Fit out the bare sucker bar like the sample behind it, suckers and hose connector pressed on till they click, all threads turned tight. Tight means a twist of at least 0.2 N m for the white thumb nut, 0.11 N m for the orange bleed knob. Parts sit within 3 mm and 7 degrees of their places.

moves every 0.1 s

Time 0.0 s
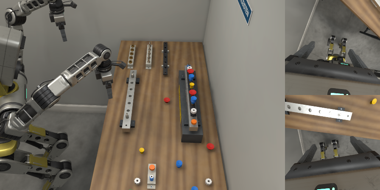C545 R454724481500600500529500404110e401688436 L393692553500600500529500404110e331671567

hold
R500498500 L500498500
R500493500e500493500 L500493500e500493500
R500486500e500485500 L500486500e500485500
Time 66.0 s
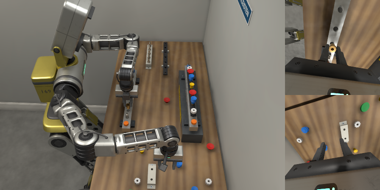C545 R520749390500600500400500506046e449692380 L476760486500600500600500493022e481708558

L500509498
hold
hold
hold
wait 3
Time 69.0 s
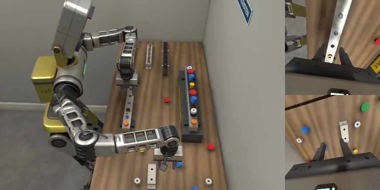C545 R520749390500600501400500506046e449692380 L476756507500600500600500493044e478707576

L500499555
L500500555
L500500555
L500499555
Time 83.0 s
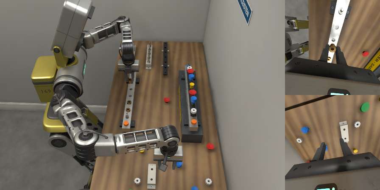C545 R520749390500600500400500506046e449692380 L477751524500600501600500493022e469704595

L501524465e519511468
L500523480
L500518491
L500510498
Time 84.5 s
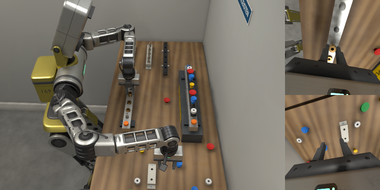C545 R520749390500600500400500506046e449692380 L478764513500600500600500493022e474710586

L500513500
L500509500
hold
hold
L500501500500500500513
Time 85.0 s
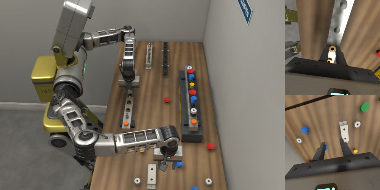C545 R520749390500600500400500506046e449692380 L478767513500600500600500493022e474712585

hold
hold
hold
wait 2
L500495500
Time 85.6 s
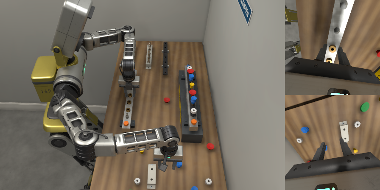C545 R520749390500600500400500506046e449692380 L478767513500600500600500493035e474712585

L500488502500500500509
L500480507
L500475515
L500478531
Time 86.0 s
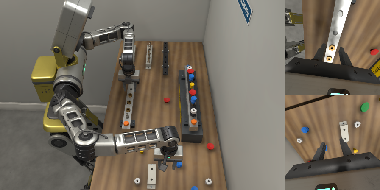C545 R520749390500600500400500506046e449692380 L478759518500600500600500493044e473708589

L500484545
L500492554
L499498557
L499503557
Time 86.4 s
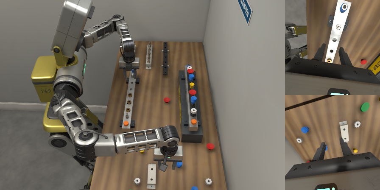C545 R520749390500600501400500506046e449692380 L478756541500600500600500493044e459707608

L500504557
L500504557
L500504557
L499505556
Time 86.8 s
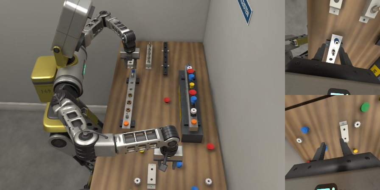C545 R520749390500600501400500506046e449692380 L478758565500600500600500493044e438708622

L499505556
L500504557
L500504557
L500504557
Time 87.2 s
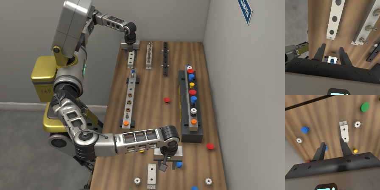C545 R520749390500600501400500506046e449692380 L478759590500600500600500493044e419708628

L500505557
L499505557
L499505556
L500508555
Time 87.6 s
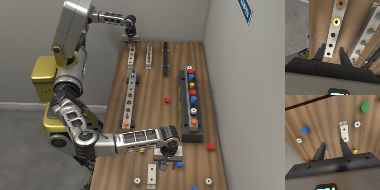C545 R520749390500600500400500506046e449692380 L477762614500600499600500493044e408706629

L500512552
L499518540
L500521526
L500520512
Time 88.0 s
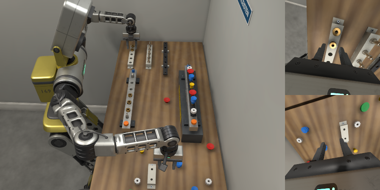C545 R520749390500600500400500506046e449692380 L478769629500600499600500493044e406706629

L500515504
L500508500
hold
hold
hold
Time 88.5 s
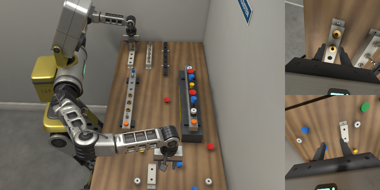C545 R520749390500600500400500506046e449692380 L477772629500600500600500493044e406707629

L500500500500500500460
L500500500500500500460
L500500500500500500465
hold
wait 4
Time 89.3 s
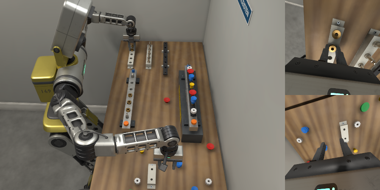C545 R520749390500600500400500506046e449692380 L477772629500600500600500493022e406707629

L500487500
L500476498
L500475490
L501481479
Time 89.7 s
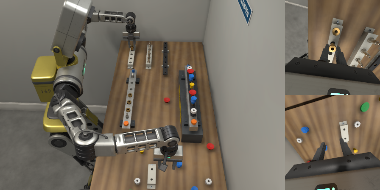C545 R520749390500600500400500506046e449692380 L477765628500600500600500493022e406706629

L501485464
L501488453
L501490447
L501491446
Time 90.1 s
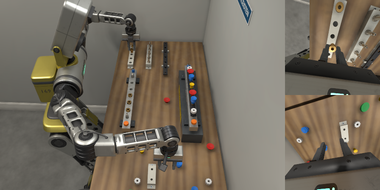C545 R520749390500600500400500506046e449692380 L478759610500600500600500493022e408706629

L501491446
L501491447
L501491447
L501492447e535502494
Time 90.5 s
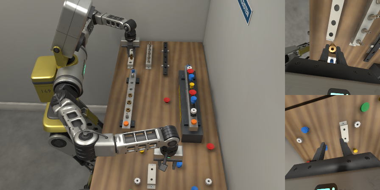C545 R520749390500600500400500506046e449692380 L478756587500600500600500493022e419708628

L501491446e540499491
L501491446
L501491447
L501492447
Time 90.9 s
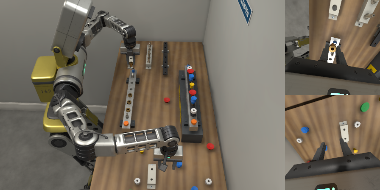C545 R520749390500600500400500506046e449692380 L478752564500600500600500493022e438708622

L500494447
L501496446
L501501447
L501507449
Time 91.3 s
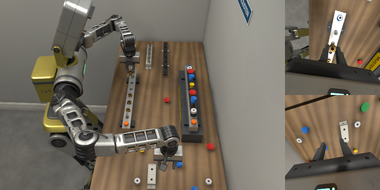C545 R520749390500600500400500506046e449692380 L478750541500600501600500493022e458709609

L501516459
L500522470
L500522483
L500517493
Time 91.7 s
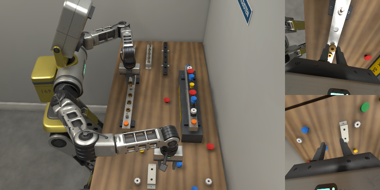C545 R520749390500600500400500506046e449692380 L478758527500600500600501493022e467713598

L500509498
L500503500
hold
hold
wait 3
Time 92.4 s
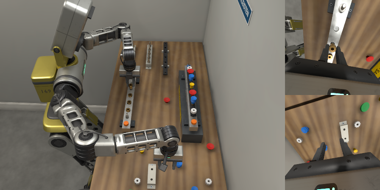C545 R520749390500600500400500506046e449692380 L478761527500600500600500493022e467714598

L500502500e500498500
L500505500e500499500
L501508500
L501509500
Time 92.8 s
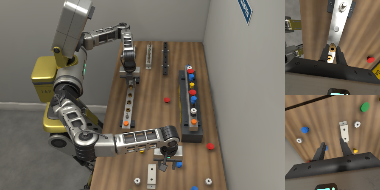C545 R520749390500600500400500506046e449692380 L479763527500600500600500493022e467715598

L500511500
L500513500
L500509500
hold
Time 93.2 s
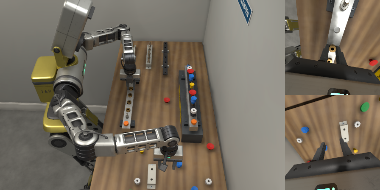C545 R520749390500600500400500506046e449692380 L479767527500600500600500493022e467717598

hold
L500501500500500500513
hold
hold
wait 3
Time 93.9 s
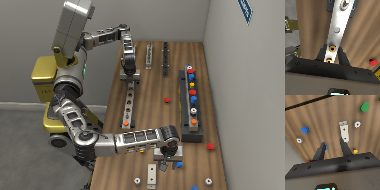C545 R520749390500600500400500506046e449692380 L479767527500600500600500493035e466717598

L500495500
L500488501500500500509
L500480506
L500476515
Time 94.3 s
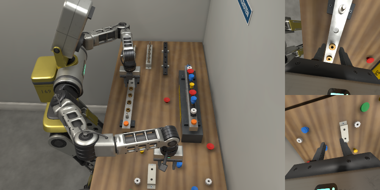C545 R520749390500600500400500506046e449692380 L479761529500600500600500493044e466715599

L500479531
L499485544
L499493552
L500499555
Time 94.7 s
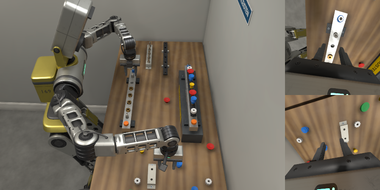C545 R520749390500600501400500506046e449692380 L478756548500600500600500493044e454711612

L500503556
L499505556
L499505555
L500505555
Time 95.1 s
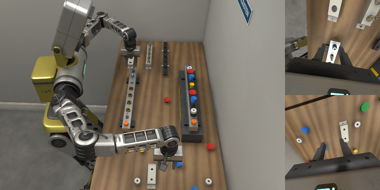C545 R520749390500600501400500506046e449692380 L478758571500600500600500493044e433710624

L500505556
L500506556
L500506555
L500505555
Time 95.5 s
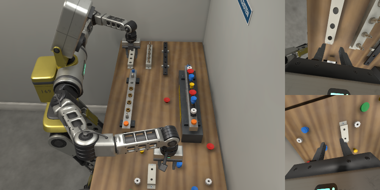C545 R520749390500600501400500506046e449692380 L479760595500600500600500493044e416708628

L499505555
L499505556
L500505556
L500505555
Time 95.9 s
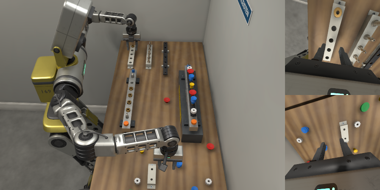C545 R520749390500600500400500506046e449692380 L479762619500600499600500493044e408707629

L499507554
L499510552
L500514541
L500518527
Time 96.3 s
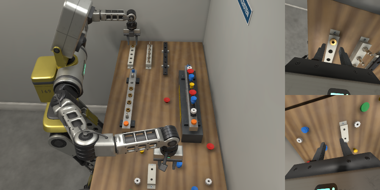C545 R520749390500600500400500506046e449692380 L478767639500600499600500493044e407707629

L501518513
L500514504
L500508499
hold
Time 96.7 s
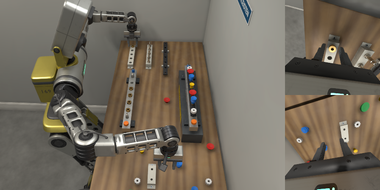C545 R520749390500600500400500506046e449692380 L478772641500600500600500493044e408708629

hold
hold
L500500500500500500460
L500500500500500500460
L500500500500500500460
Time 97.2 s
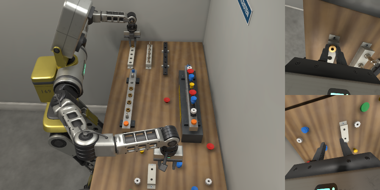C545 R520749390500600500400500506046e449692380 L478772641500600500600500493022e408708629

L500500500500500500490
L500500500500500500490
L500500500500500500490
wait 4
L500487500
L500476498
L501475490
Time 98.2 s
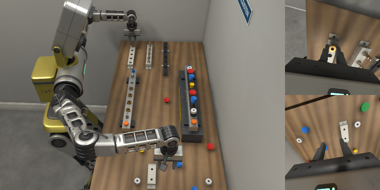C545 R520749390500600500400500506046e449692380 L478767641500600500600500493022e407707629

L501481480
L501485466
L501488455
L501490449
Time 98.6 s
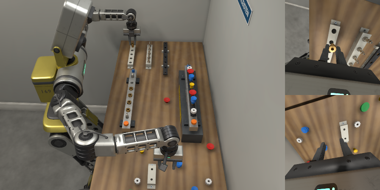C545 R520749390500600500400500506046e449692380 L479761627500600500600500493022e407706629

L501491448
L501491448
L501491447
Re499500500 L501491448e519500499
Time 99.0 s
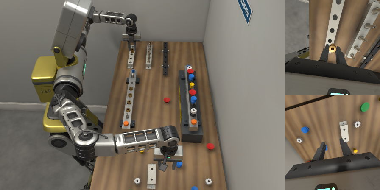C545 R520749390500600500400500506046e449692380 L479757605500600500600500493022e411707629

L501491448e524499498
L501491448e528500497
L500492448
L501491448
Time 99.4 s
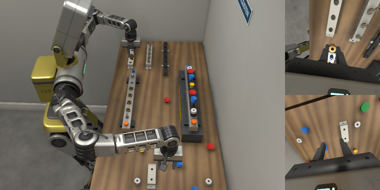C545 R520749390500600500400500506046e449692380 L479753583500600500600500493022e423708627

L501492448
L501494447
L501496447e545499480
L501501448
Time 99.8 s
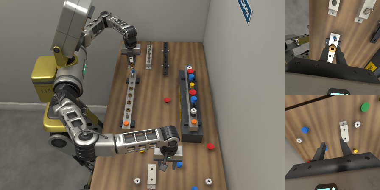C545 R520749390500600500400500506046e449692380 L479750560500600500600500493022e442708620

L501507451
L501516460
L501523471
L500522484
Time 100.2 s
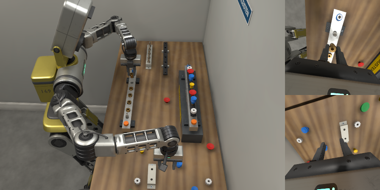C545 R520749390500600500400500506046e449692380 L479756543499600500600501493022e456711610

L500517494
R500500500 L500509499
hold
L500500500
hold
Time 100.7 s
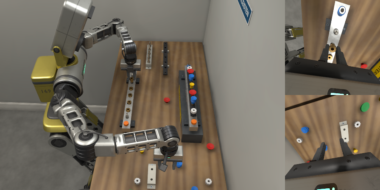C545 R520749390500600500400500506046e449692380 L479761541500600500600500493022e457714609

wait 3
L500502499
L500504499
L500507499
L500509500
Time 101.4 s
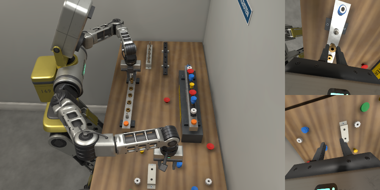C545 R520749390500600500400500506046e449692380 L479763541500600500600500493022e457714609

L500512500
L500513500
L500508500
L500502500
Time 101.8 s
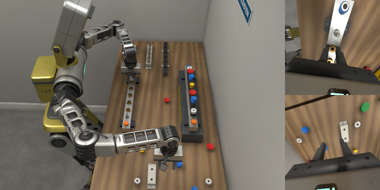C545 R520749390500600500400500506046e449692380 L479767541500600500600500493022e457717609

hold
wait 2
L500500500500500500513
hold
hold
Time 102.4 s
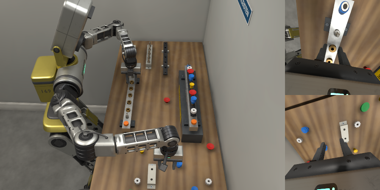C545 R520749390500600500400500506046e449692380 L479767541500600500600500493035e456717609

hold
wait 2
L500495500
L500489501500500500497
L502481504
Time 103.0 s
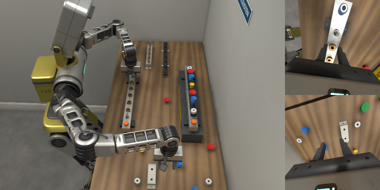C545 R520749390500600500400500506046e449692380 L479764541500600500600500493032e457716609

L505475510
L511476522
L516482533
L520489541
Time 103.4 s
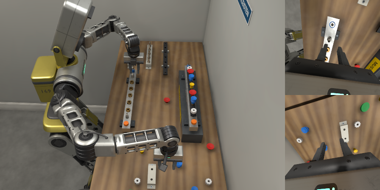C545 R520749390500600500400500506046e449692380 L485755552500600500600500493032e452711613

L521495544e478493515
L522501546
L523504546
L522505546
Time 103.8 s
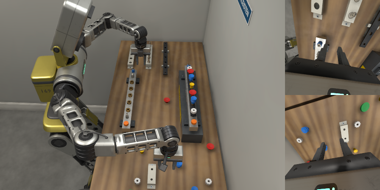C545 R520749390500600500400500506046e449692380 L494755571500600500600500493032e443710619

L522505546
L522507545
L521508542
L516510533
